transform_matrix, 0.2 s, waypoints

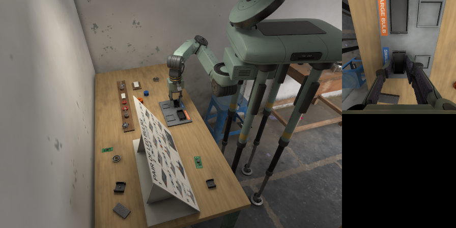R 487 -11 915, 0 0 -100, 97 25 0, 36. Base. Camera 506 960 1657, 1 -76 -65, -100 1 -3
matrix: -0.246 0.969 -0.001 0.487 0.969 0.246 0.003 -0.011 0.003 0.000 -1.000 0.915; gripper: 0.036
base: 0.000 0.000 0.000

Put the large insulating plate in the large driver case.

matrix: -0.212 0.977 -0.001 0.491 0.977 0.212 0.003 -0.015 0.003 0.000 -1.000 0.930
